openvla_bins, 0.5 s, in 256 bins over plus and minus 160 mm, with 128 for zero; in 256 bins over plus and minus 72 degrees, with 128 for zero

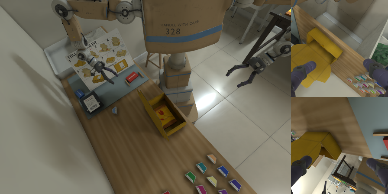R -208 -124 983, 74 59 33, 7 -55 83, 92, tips 0 -55 146, 0 54 147. L 489 -95 809, -60 54 59, 76 61 22, 80, tips 0 49 147, 0 -48 147. Base. Camera 950, -11 -47 -88

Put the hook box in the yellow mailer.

23 153 134 125 81 142 187 128 128 128 128 128 128 128 128 128 128 128 128 161 128 128 128 128 128 128 128 128 128
